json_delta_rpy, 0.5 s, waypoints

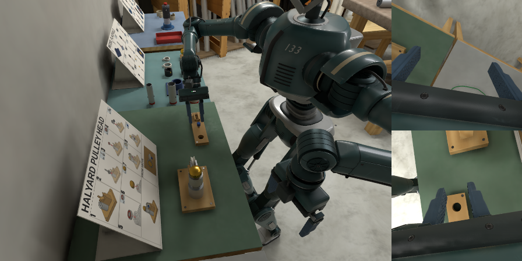R 372 -72 136, 11 59 -80, 98 -19 0, 34. L 311 389 211, 0 0 -100, -5 100 0, 110. Base. Camera 604 586 746, -24 -68 -69, -94 35 -2

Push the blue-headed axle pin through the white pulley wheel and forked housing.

{"right": {"position": {"x": -37.9, "y": -85.0, "z": -50.4}, "rotation": {"roll": 18.8, "pitch": -3.4, "yaw": -0.8}}, "left": {"position": {"x": 0.2, "y": 0.2, "z": -0.3}, "rotation": {"roll": 0.1, "pitch": 0.0, "yaw": 0.0}}}
